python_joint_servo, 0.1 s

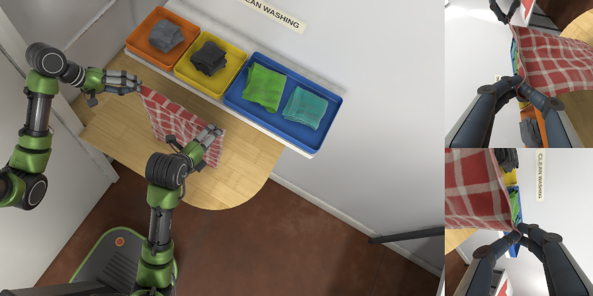R joints -24 -3 132 -18 -98 24, 559 -122 469, 96 -13 -26, 26 -3 97, 0, tips 0 -5 146, 12 6 148, -12 4 146. L joints 14 7 121 35 -110 -52, 559 150 469, 55 -79 -26, -15 21 -97, 0, tips 0 5 146, 12 -3 148, -12 -5 148. Torso joints 841. Base. Camera 208 -242 1284, 37 9 -93, 50 -86 11
right.servo_j([-0.419, -0.050, 2.312, -0.310, -1.714, 0.420])
right.gripper.move(0.000)
right.move_thumb(0.000, -0.005, 0.146)
right.move_index(0.012, 0.006, 0.148)
right.move_middle(-0.012, 0.004, 0.146)
left.servo_j([0.246, 0.116, 2.116, 0.610, -1.920, -0.905])
left.gripper.move(0.000)
left.move_thumb(0.000, 0.005, 0.146)
left.move_index(0.012, -0.003, 0.148)
left.move_middle(-0.012, -0.005, 0.148)
torso.move(0.841)
base.move(0.000, 0.000, 0.000)

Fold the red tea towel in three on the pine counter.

right.servo_j([-0.447, -0.108, 2.334, -0.322, -1.697, 0.461])
right.move_thumb(0.000, 0.013, 0.137)
right.move_index(0.012, -0.012, 0.140)
right.move_middle(-0.012, -0.008, 0.141)
left.servo_j([0.253, 0.061, 2.152, 0.597, -1.914, -0.926])
left.move_thumb(0.000, -0.013, 0.137)
left.move_index(0.012, 0.013, 0.140)
left.move_middle(-0.012, 0.010, 0.140)
